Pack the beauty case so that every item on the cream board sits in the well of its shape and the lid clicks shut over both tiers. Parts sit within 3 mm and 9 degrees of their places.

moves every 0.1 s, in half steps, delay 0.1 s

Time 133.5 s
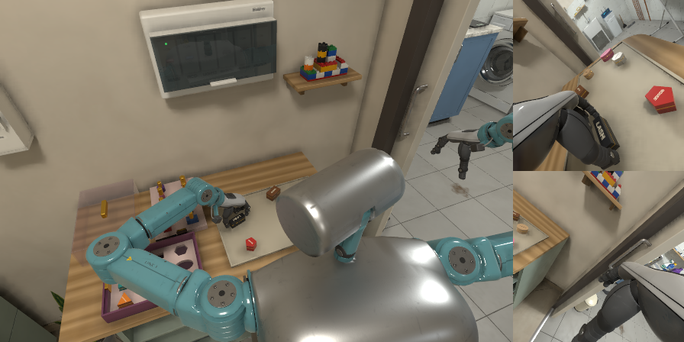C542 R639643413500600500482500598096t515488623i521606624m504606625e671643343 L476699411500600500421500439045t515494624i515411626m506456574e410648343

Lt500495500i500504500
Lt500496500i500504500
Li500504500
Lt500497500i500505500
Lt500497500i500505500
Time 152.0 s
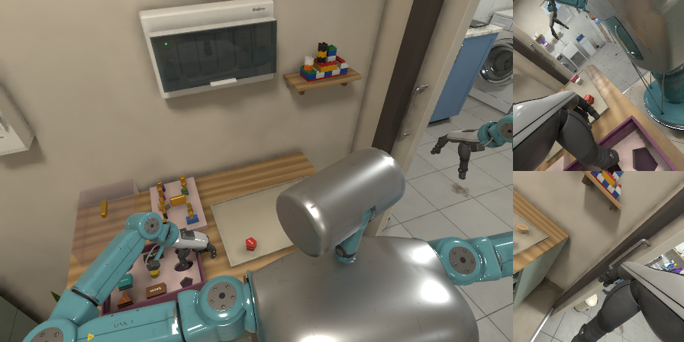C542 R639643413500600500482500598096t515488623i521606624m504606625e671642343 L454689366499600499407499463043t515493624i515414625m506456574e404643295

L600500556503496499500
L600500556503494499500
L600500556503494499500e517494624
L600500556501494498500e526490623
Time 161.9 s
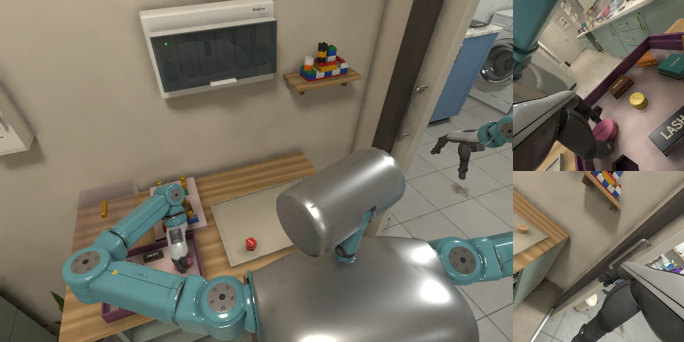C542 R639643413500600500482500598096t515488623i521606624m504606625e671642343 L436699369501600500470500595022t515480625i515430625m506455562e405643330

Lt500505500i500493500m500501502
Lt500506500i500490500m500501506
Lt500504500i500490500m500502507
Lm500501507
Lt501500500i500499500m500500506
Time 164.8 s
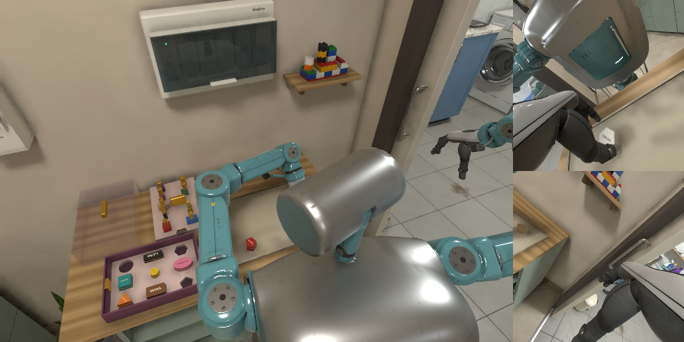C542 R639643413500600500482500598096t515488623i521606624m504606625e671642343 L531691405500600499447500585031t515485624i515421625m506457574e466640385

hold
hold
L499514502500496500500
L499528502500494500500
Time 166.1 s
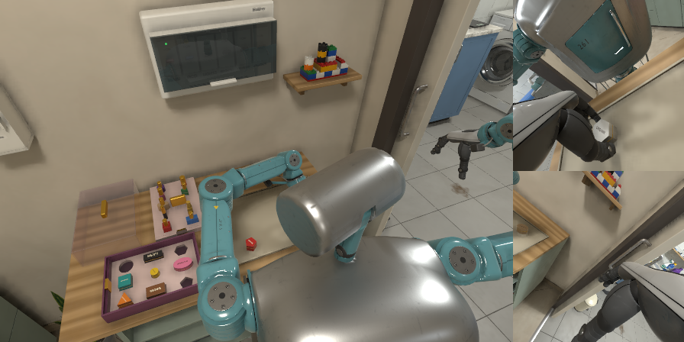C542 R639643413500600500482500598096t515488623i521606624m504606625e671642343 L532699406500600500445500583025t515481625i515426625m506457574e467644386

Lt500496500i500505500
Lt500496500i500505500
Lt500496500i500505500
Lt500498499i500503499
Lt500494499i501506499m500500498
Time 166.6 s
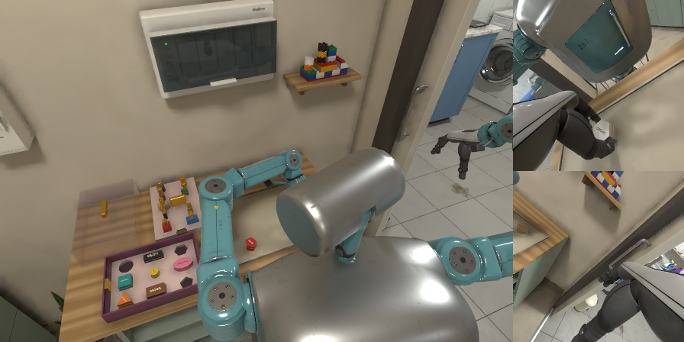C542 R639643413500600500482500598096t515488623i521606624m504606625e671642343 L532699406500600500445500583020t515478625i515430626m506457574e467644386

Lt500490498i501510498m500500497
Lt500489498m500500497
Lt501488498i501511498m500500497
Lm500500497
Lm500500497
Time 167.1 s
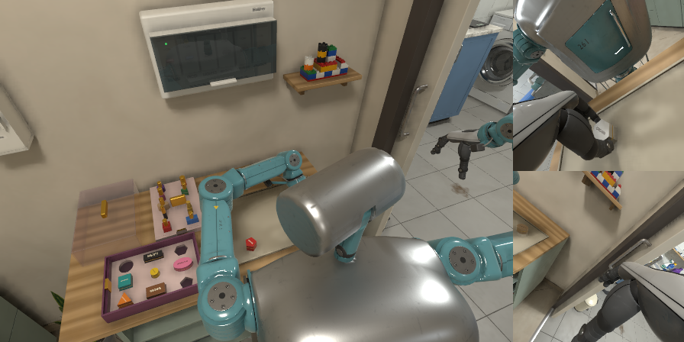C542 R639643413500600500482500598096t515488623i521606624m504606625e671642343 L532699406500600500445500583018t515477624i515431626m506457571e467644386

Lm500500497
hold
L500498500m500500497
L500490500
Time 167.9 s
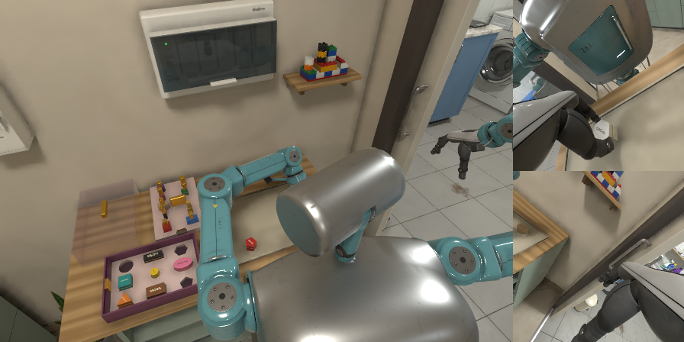C542 R639643413500600500482500598096t515488623i521606624m504606625e671642343 L531691405500600500444500583018t515477624i515431626m507457564e463638385

L414458481500482500500e404478470
L399476477500478500500e392486458
L392492476498476499500e388494446
L391498475498476499500e396496438
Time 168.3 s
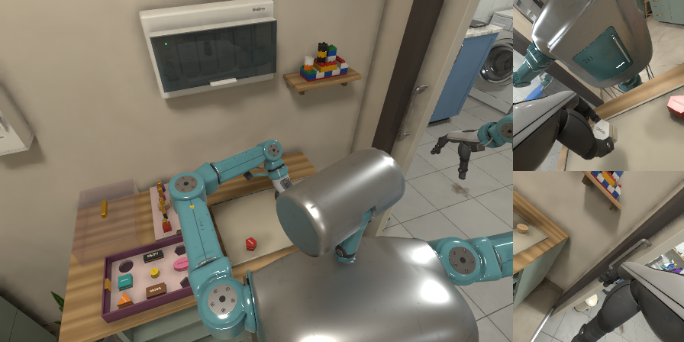C542 R639643413500600500482500598096t515488623i521606624m504606625e671642343 L515684402500600501434499575019t515477624i515431626m507456563e447635379

L391500475497476501500
L392500476497476501500
L392500476499478502500
L391500475499478502500e429502418
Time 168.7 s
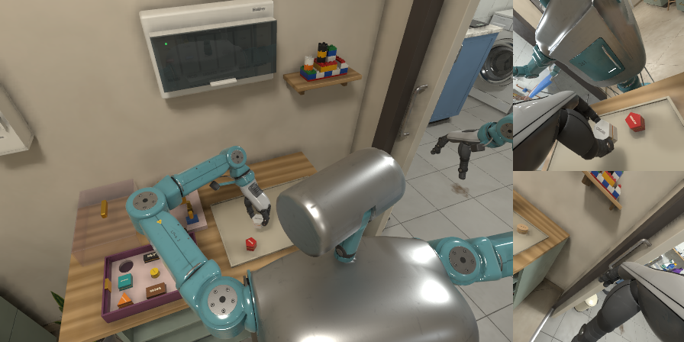C542 R639643413500600500482500598096t515488623i521606624m504606625e671642343 L489684396500600500421500561019t515477624i515431626m507456563e422636361

L391500475500476500500e437500415
L392500476500476500500e447504417
L392500476497476501500e455508419
L392500476497476501500e464506423
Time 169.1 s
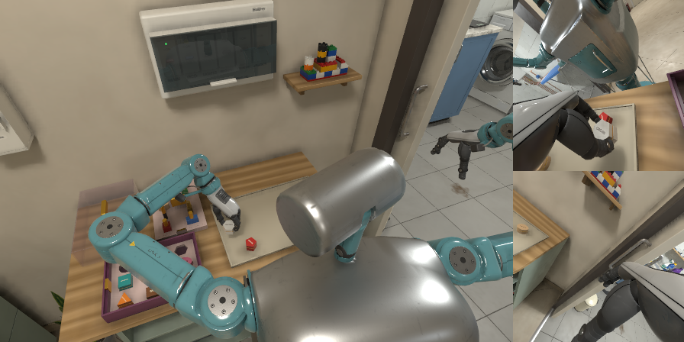C542 R639643413500600500482500598096t515488623i521606624m504606625e672642343 L469684392501600501412500548019t515477624i515431626m507456563e412637347

L392500476499476502500
L392502476499478502500
L394512477500478500500
L402524480500478500500
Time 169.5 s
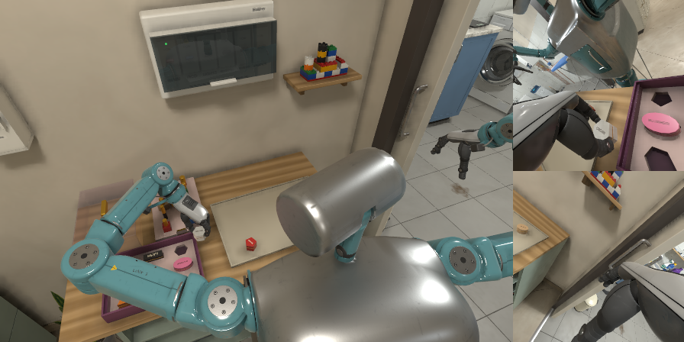C542 R639643413500600500482500598096t515488623i521606624m504606625e672642343 L446684386500600500405500532019t515477624i515431626m507456563e405639331

L432538485499484502500
L468546492
L490536498
L497518501
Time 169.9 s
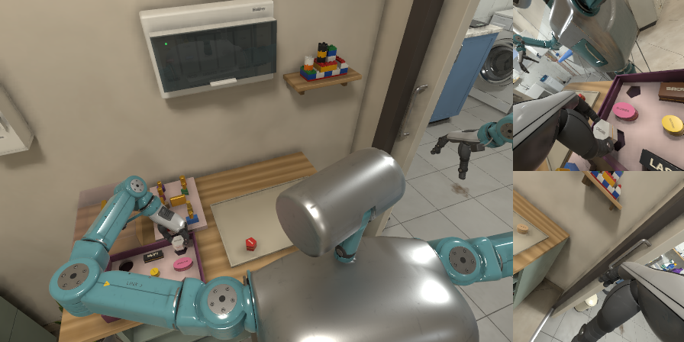C542 R639643413500600500482500598096t515488623i521606624m504606625e672642343 L431692383500600500402500521019t515477624i515431626m507456563e403642323

hold
hold
hold
hold
L502506501500496500500
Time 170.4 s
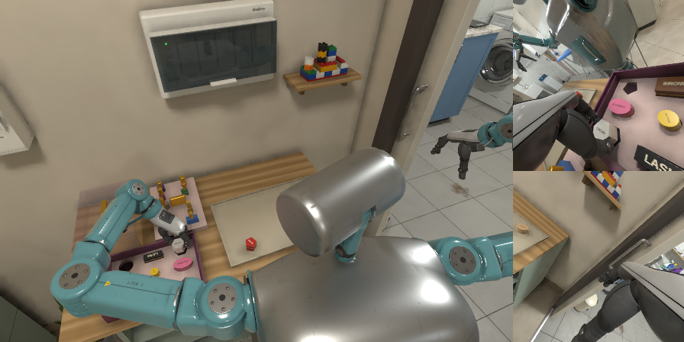C542 R639643413500600500482500598096t515488623i521606624m504606625e672642343 L431693383500600500402500521019t515477624i515431626m507456563e403642323

L502514501501494498500
L502514501
L500510500
L500510500
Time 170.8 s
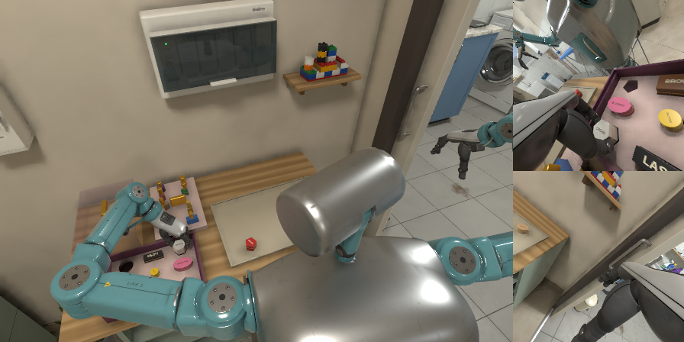C542 R639643413500600500482500598096t515488623i521606624m504606625e672642343 L431696384501600500402501518019t515477624i515431626m507456563e403643322

L500512500
L500512500
L500510500
L500506500
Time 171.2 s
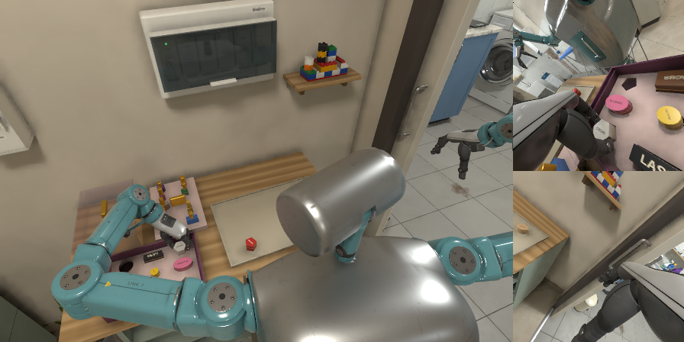C542 R639643413500600500482500598096t515488623i521606624m504606625e672642343 L431698384501600500402501518019t515477624i515431626m507456563e403644322

hold
hold
Lt500492499i501509498
Lt500497500i500503500
Lt500501500i500499500
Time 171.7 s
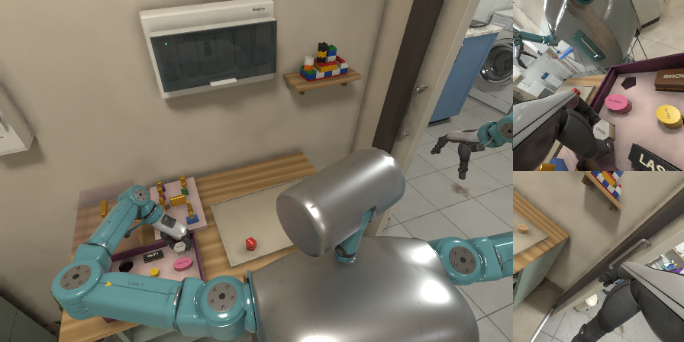C542 R639643413500600500482500598096t515488623i521606624m504606625e672642343 L431699384501600500402501518019t515477625i515431626m507456563e403644322

Lt500501500i500499500
Lt500502500i500498500
Lt500502500i500498500
Lt500505500i500494500m500500502
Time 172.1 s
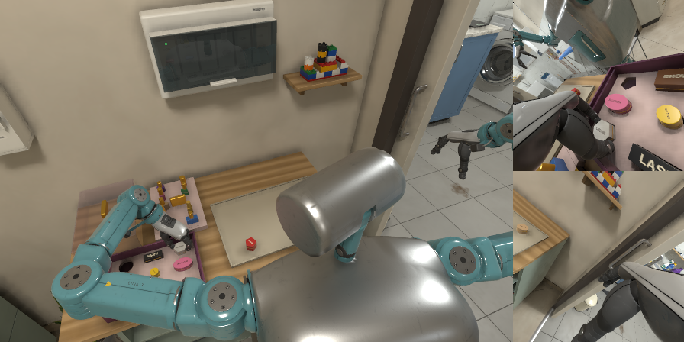C542 R639643413500600500482500598096t515488623i521606624m504606625e672642343 L431699384501600500402501518022t515479625i515428626m507456563e403644322

Lt500507500i500493500m500501506
Lt500504500m500502507
Lm500501507
Lm500500505
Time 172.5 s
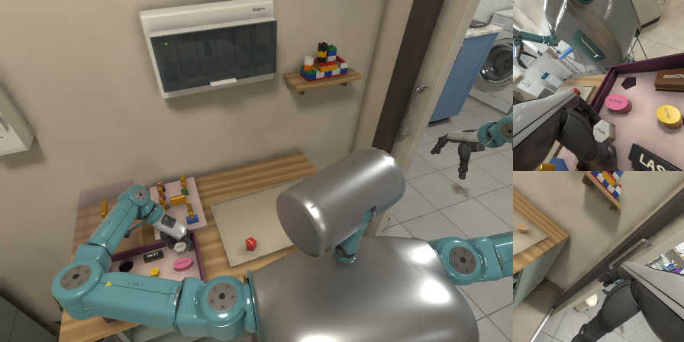C542 R639643413500600500482500598096t515488623i521606624m504606625e672642343 L431699384501600500402501518030t515485625i515421626m507457570e403644322

hold
Lm500499502
hold
L500496500
L504476500
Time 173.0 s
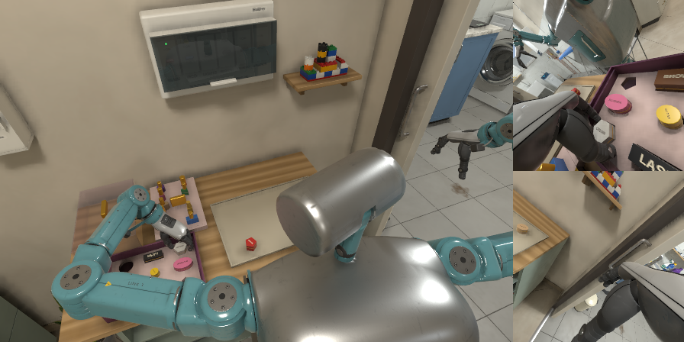C542 R639643413500600500482500598096t515488623i521606624m504606625e672642343 L431699384501600500402501518031t515485625i515421626m507456574e403644322

L515452500
L541442501
L569444502e501480507
L591460503
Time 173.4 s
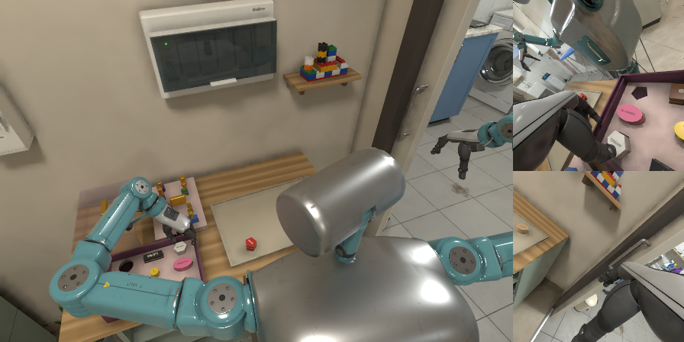C542 R639643413500600500482500598096t515488623i521606624m504606625e672642343 L437689384501600501402500518031t515485625i515421626m507456574e403642322

L599476503500498500500
L604490503
L604498503
L606502504e514486548
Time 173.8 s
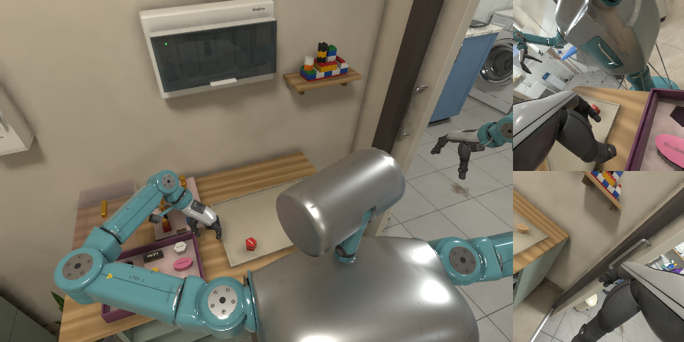C542 R639643413500600500482500598096t515488623i521606624m504606625e672642343 L458684384500600500402500518031t515485625i515421626m507456574e404639327

L606504504
L601512504
L595524503
L571536503
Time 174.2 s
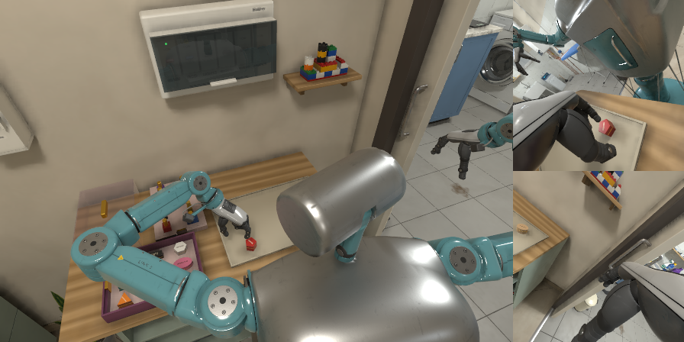C542 R639643413500600500482500598096t515488623i521606624m504606625e672642343 L480686385500600500402500518031t515485625i515421626m507456574e408637339

L541542501
L517530501500498500500
hold
hold
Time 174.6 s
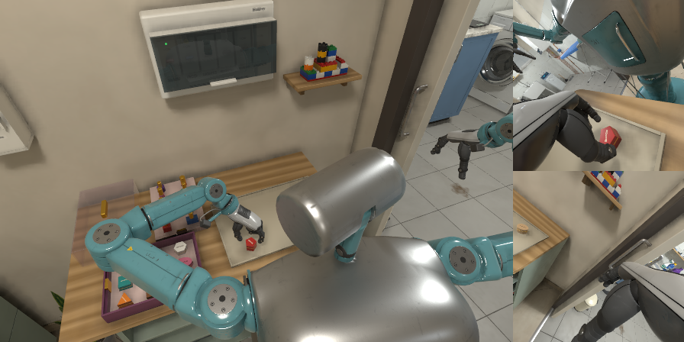C542 R639643413500600500482500598096t515488623i521606624m504606625e671642343 L488692385500600500401500517031t515485625i515421626m507456574e411639346

L500502500
hold
hold
L500512500t500497500i500503500
L499526502500498500500t501495499i501506499
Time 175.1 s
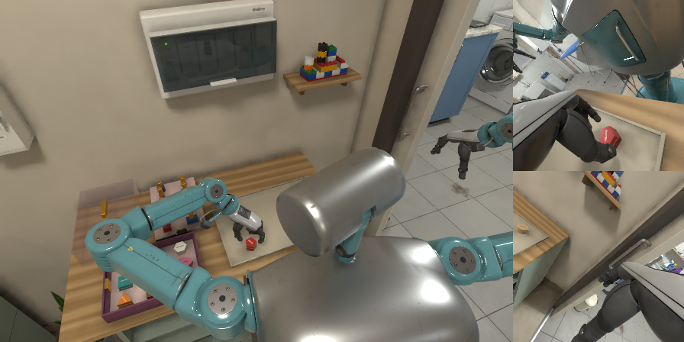C542 R639643413500600500482500598096t515488623i521606624m504606625e672642343 L488693385500600500401500517031t515485625i515421626m507456574e411639346

L499530502t500498499i500503499e501506503
L500524500e498502499
L500514500t500501500
hold
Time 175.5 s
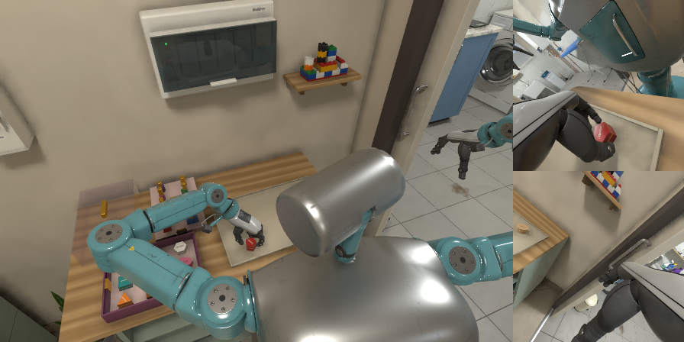C542 R639643413500600500482500598096t515488623i521606624m504606625e671642343 L488698385500600500401500516026t515482624i515425625m507456574e411641346

L500502500500498500500
hold
hold
Lt500497500i500502500
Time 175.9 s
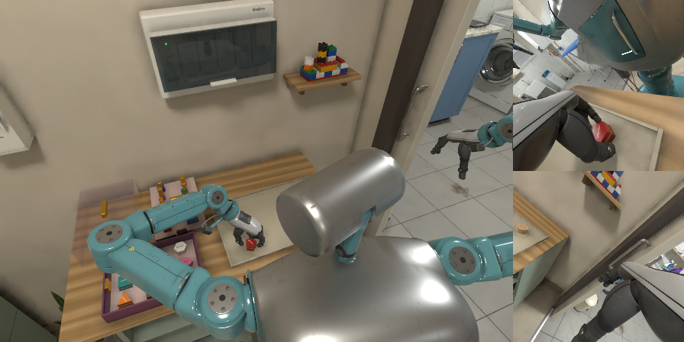C542 R639643413500600500482500598096t515488623i521606624m504606625e671642343 L488699385500600500401500515027t515483624i515425625m507456574e411641346

Lt500495500i500504500
hold
Lt500496500i500504500
Lt500497500i500504500
Lt500497500i500504500
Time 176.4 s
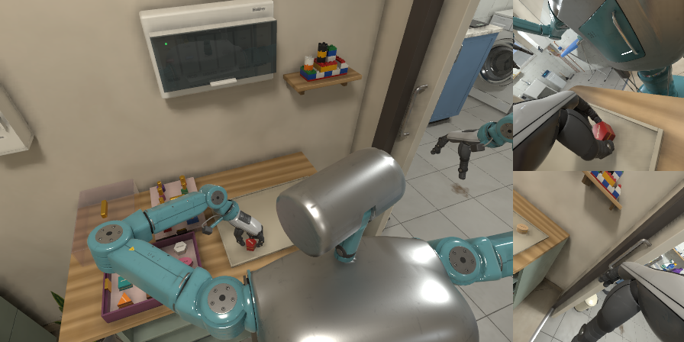C542 R639643413500600500482500598096t515488623i521606624m504606625e671642343 L488699385500600500401500515019t515477624i515429625m507456574e411641346

Lt500497500i500504500
Lt500496500i500504500
Lt500499500i501501500
Lt500495499i501505499m500500498
Lm500500497
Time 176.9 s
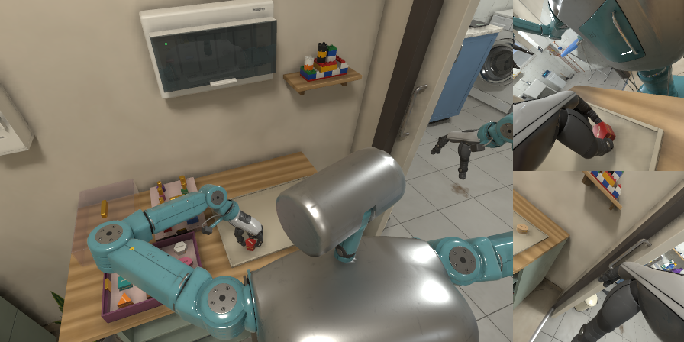C542 R639643413500600500482500598096t515488623i521606624m504606625e671642343 L488699385500600500401500515016t516475624i515432625m507456574e411641346

Lt500494499i500507499m500500497
Lt500494499m500500497
Lt500493499m500500497
Li501507498m500500497
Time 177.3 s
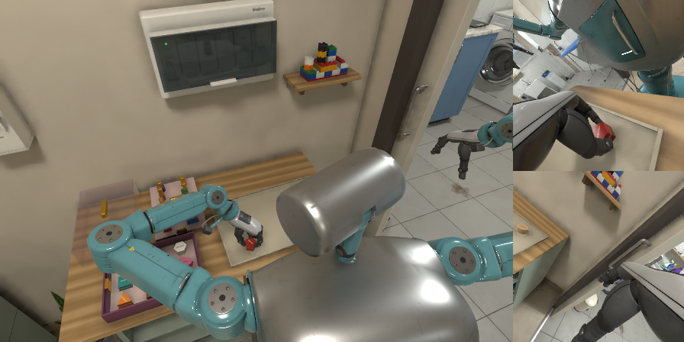C542 R639643413500600500482500598096t515488623i521606624m504606625e671642343 L488699385500600500401500515015t515475624i515433626m507456570e411641346

L500498500m500500497
L500496500t501492498m500500497
L500490500m500500497
L496472498m500500497
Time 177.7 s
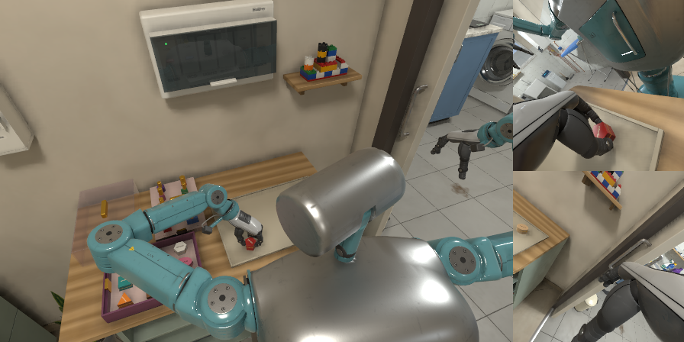C542 R639643413500600500482500598096t515488623i521606624m504606625e671642343 L488698385500600500401500515015t515474624i515433625m507456566e411641346

L492454494500498500500i501508498m500499498
L471438481500492500500m500499498
L447434466500484500500t500492498
L427448452500480500500t500491498i501509498
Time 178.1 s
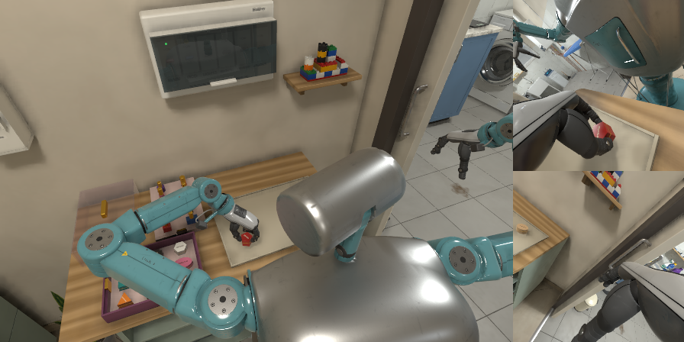C542 R639643413500600500482500598096t515488623i521606624m504606625e671642343 L484688382500600500401500511015t516474624i515433625m507455563e409638342

L416470443498476499500t500490498i501510498
L411486440498474499500t501490498
L407496439500474500500
L408504437499474502500
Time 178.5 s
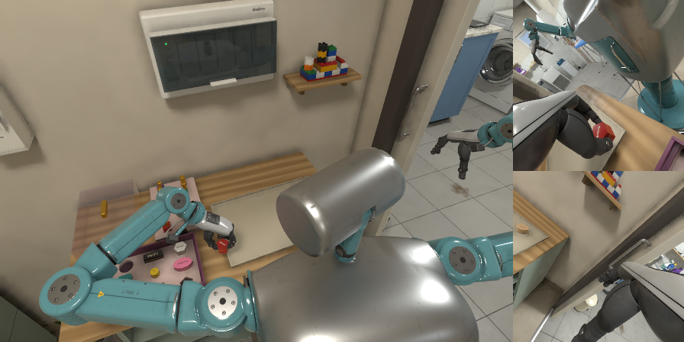C542 R639643413500600500482500598096t515488623i521606624m504606625e671642343 L466682371501600501400501493015t515474624i515433625m507455563e403640317

L409510439497474501500
Re502500501 L412524441497476501500e525534386
L419538446497478501500
L442548463499484502500
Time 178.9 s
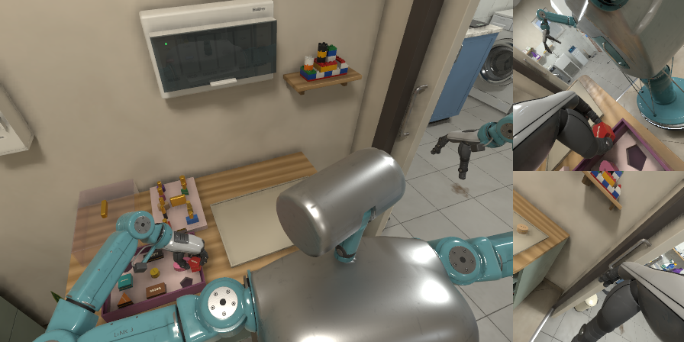C542 R639643413500600500482500598096t515488623i521606624m504606625e672642343 L447685358500600501403501475014t516474624i515433625m507455563e406646290

L468550479499490502500
L486534492
L496514498
L500504500
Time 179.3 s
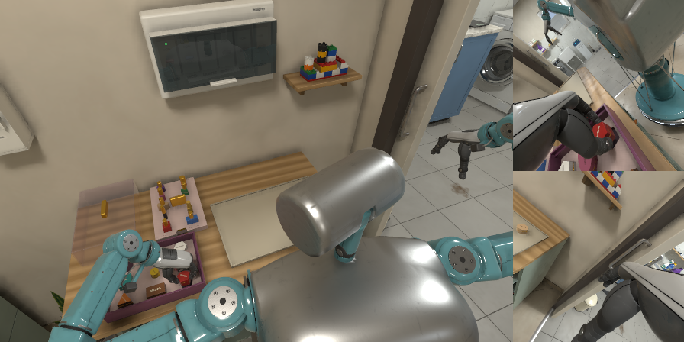C542 R639643413500600500482500598096t515488623i521606624m504606625e671642343 L441693354500600500405500469014t516474624i515433625m507455563e409649279

hold
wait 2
L502506501
L504512500
L503512499
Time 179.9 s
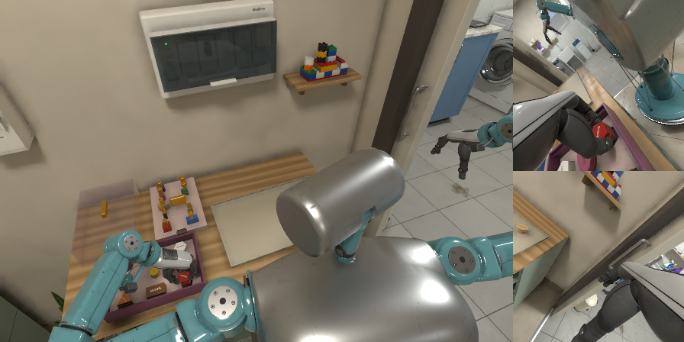C542 R639643413500600500482500598096t515488623i521606624m504606625e671642343 L441694354500600500405500469014t516474624i515433625m507455563e409648280

L500510500
L500512500
L500512500
L500512500
